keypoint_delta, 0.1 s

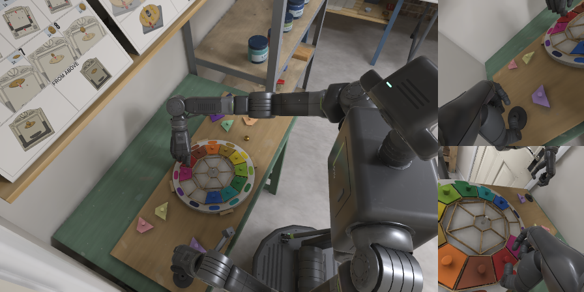R -177 989 639, 0 100 1, 5 1 -100, 15, tips 17 27 106, 17 69 108, 6 44 74, -10 41 64, -21 39 59. L -138 945 235, 0 100 0, 87 0 -49, 14, tips 17 -27 106, 17 -68 108, 6 -44 74, -10 -40 66, -21 -39 59. Base. Camera 1051, -5 82 57, 100 6 0

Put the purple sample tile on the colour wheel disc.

R506492517502500496498500505t500500500i501498500m500500500r500500501l500500500 L500500500504500498496500502t500500500i500499499m500500500r500500500l500500500 B500500500
